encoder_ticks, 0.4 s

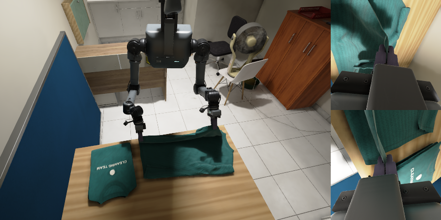R joints 14 6 -1 98 -52 -76 -46, 572 -187 859, 49 10 -87, 85 18 50, 7. L joints 8 4 5 120 -6 -92 102, 541 309 973, 58 11 -81, 79 16 59, 7. Torso joints 434. Base. Camera 1165 -19 1838, -67 0 -75, -1 100 1
2202,2114,2032,3160,1455,1185,1524,7,2134,2096,2110,3411,1981,1003,3211,7,434,0,0,2048

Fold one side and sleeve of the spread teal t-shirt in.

2201,2114,2031,3160,1455,1185,1524,4,2134,2096,2110,3411,1981,1002,3211,4,434,0,0,2048
